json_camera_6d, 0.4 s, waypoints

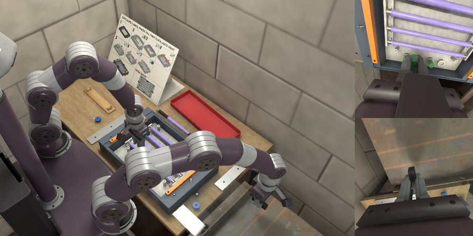R 291 295 1227, -1 66 75, -72 51 -47, 14. L -156 99 1414, 0 64 76, 70 55 -47, 20. Base. Camera 1241, -1 -66 -75
{"right": {"position": [0.291, 0.295, 1.227], "rotation": [0.694, 0.543, -0.472, -0.720, 0.514, -0.467], "gripper": 0.014}, "left": {"position": [-0.156, 0.099, 1.414], "rotation": [0.718, -0.534, 0.446, 0.696, 0.547, -0.465], "gripper": 0.020}, "base": [0.000, 0.000, 0.000]}

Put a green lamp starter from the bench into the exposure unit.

{"right": {"position": [0.290, 0.294, 1.225], "rotation": [0.695, 0.543, -0.471, -0.719, 0.503, -0.480], "gripper": 0.007}, "left": {"position": [-0.104, 0.195, 1.345], "rotation": [0.719, -0.530, 0.450, 0.695, 0.537, -0.478], "gripper": 0.010}, "base": [0.000, 0.000, 0.000]}
